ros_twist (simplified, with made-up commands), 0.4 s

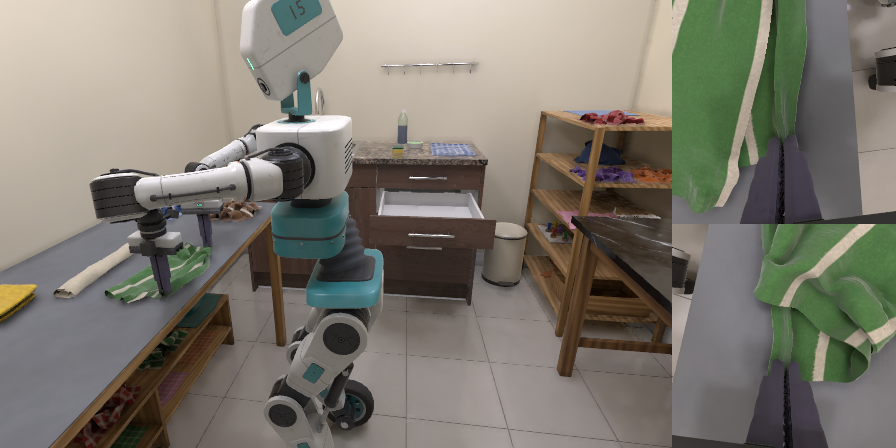R 457 -164 800, 0 -1 -100, 99 15 0, 3. L 433 157 801, 0 -1 -100, -100 1 0, 3. Base. Camera -192 1058 1351, 14 -93 -35, -99 -15 -2

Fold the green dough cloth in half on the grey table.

right_twist: {linear: {x: -0.012, y: 0.000, z: 0.168}, angular: {x: 0.00, y: -0.01, z: -0.18}}
right_gripper: {position: 0.000}
left_twist: {linear: {x: 0.022, y: 0.005, z: 0.166}, angular: {x: 0.00, y: 0.00, z: 0.00}}
left_gripper: {position: 0.000}
cmd_vel: {linear: {x: 0.000, y: 0.000}, angular: {z: 0.000}}
